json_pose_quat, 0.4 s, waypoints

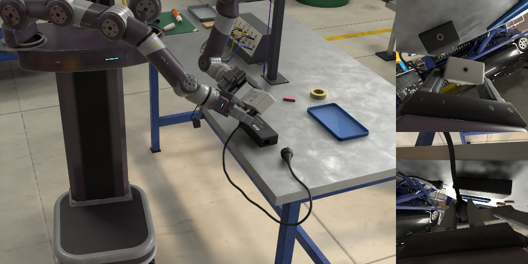R 362 465 88, 16 84 -52, -94 -3 -35, 27. L 263 514 103, 88 44 -20, -26 78 58, 69. Camera 1734 -12 955, -82 19 -54, 22 98 2
{"right": {"position": [0.362, 0.465, 0.088], "rotation": [0.435, -0.681, 0.543, 0.227], "gripper": 0.027}, "left": {"position": [0.263, 0.514, 0.103], "rotation": [0.541, 0.065, 0.771, 0.329], "gripper": 0.069}}

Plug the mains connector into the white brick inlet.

{"right": {"position": [0.360, 0.473, 0.095], "rotation": [0.435, -0.682, 0.542, 0.227], "gripper": 0.017}, "left": {"position": [0.263, 0.511, 0.102], "rotation": [0.542, 0.073, 0.772, 0.325], "gripper": 0.059}}
